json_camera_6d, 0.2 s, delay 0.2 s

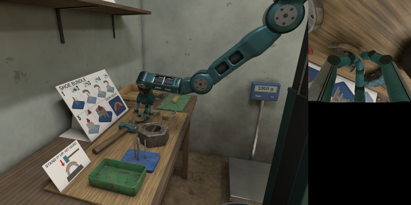R -54 78 1082, -11 91 41, -22 38 -90, 3, tips 0 -8 151, 11 6 152, -7 4 150. Base. Camera 501, -2 -94 -35
{"arm": {"position": [-0.054, 0.078, 1.082], "rotation": [0.969, 0.186, -0.161, -0.222, 0.378, -0.899], "gripper": 0.003, "thumb": [0.000, -0.008, 0.151], "index": [0.011, 0.006, 0.152], "middle": [-0.007, 0.004, 0.150]}, "base": [0.000, 0.000, 0.000]}

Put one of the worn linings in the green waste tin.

{"arm": {"position": [-0.055, 0.062, 1.076], "rotation": [0.969, 0.185, -0.162, -0.222, 0.377, -0.899], "gripper": 0.000, "thumb": [0.000, -0.004, 0.149], "index": [0.002, 0.001, 0.147], "middle": [-0.002, 0.001, 0.146]}, "base": [0.000, 0.000, 0.001]}
